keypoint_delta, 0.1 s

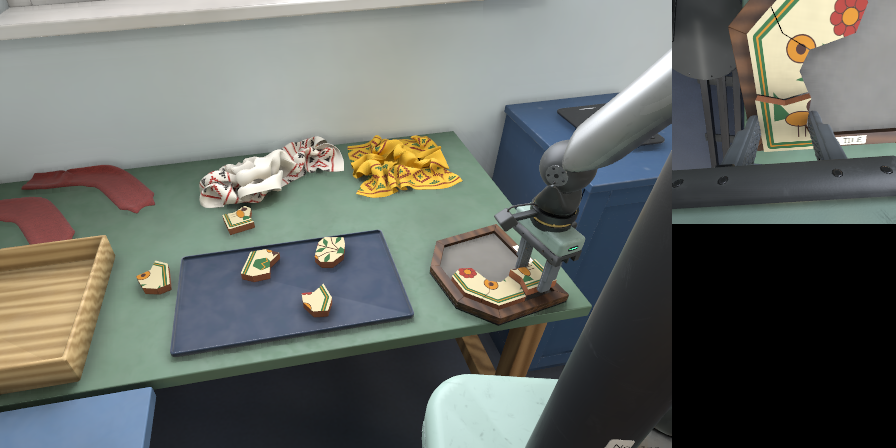R 333 600 578, 1 100 -1, -35 1 94, 49. Base. Camera 650, -2 63 77, 100 3 0

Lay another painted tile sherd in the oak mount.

R500506500496500509503500491
